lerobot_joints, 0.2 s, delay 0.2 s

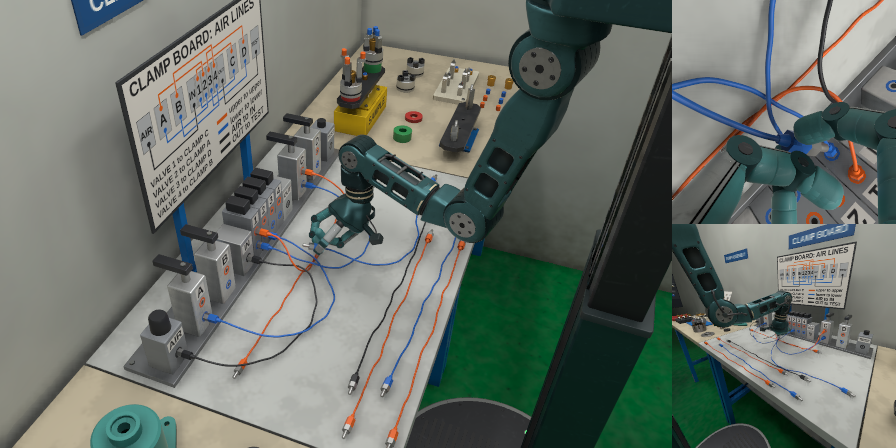R joints 13 7 96 6 -111 -46, 468 5 50, 45 46 -76, 70 35 63, 24, tips 0 29 106, 15 8 135, -13 7 135. Torso joints 792. Base. Camera 29 923 973, 31 -71 -64, -92 -40 0
{"j1.pos": 12.9, "j2.pos": 7.3, "j3.pos": 96.4, "j4.pos": 6.1, "j5.pos": -110.8, "j6.pos": -45.6, "grip.pos": 16, "thumb_x.pos": 0.0, "thumb_y.pos": 29.4, "thumb_z.pos": 105.7, "index_x.pos": 14.6, "index_y.pos": 8.4, "index_z.pos": 135.0, "middle_x.pos": -12.8, "middle_y.pos": 7.4, "middle_z.pos": 135.3, "t1.pos": 792.3, "forward.pos": 0.0, "left.pos": 0.0, "turn_left.pos": 0.0}

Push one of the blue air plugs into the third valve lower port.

{"j1.pos": 15.9, "j2.pos": 17.8, "j3.pos": 82.0, "j4.pos": 10.2, "j5.pos": -111.2, "j6.pos": -31.7, "grip.pos": 6, "thumb_x.pos": 0.0, "thumb_y.pos": 29.3, "thumb_z.pos": 105.8, "index_x.pos": 3.9, "index_y.pos": 2.6, "index_z.pos": 126.5, "middle_x.pos": -4.7, "middle_y.pos": 3.0, "middle_z.pos": 129.9, "t1.pos": 792.3, "forward.pos": 0.2, "left.pos": 0.0, "turn_left.pos": 0.0}
